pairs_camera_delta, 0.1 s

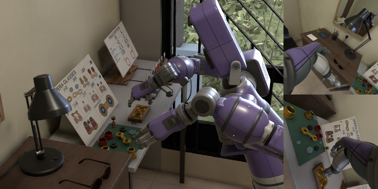R -9 41 2090, -7 53 84, -98 12 -16, 51, tips 15 1 125, 16 91 125, 6 44 74, -10 40 66. L 30 108 1452, -28 27 92, 80 -46 38, 96, tips 15 12 123, 21 -106 124, 4 -106 125, -13 -107 122. Base. Camera 1169, -2 -88 -48

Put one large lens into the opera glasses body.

R: position x=-13 y=+33 z=+5 rotation rx=+2.2 ry=-12.3 rz=-5.7 grip=-14 thumb thumb_x=+0 thumb_y=+11 thumb_z=+0 index index_x=+0 index_y=-12 index_z=+0 middle middle_x=+0 middle_y=+0 middle_z=+0 ring ring_x=+0 ring_y=+0 ring_z=+0 | L: position x=+0 y=+0 z=+0 | base forward=+0 left=+0 turn_left=+0.0
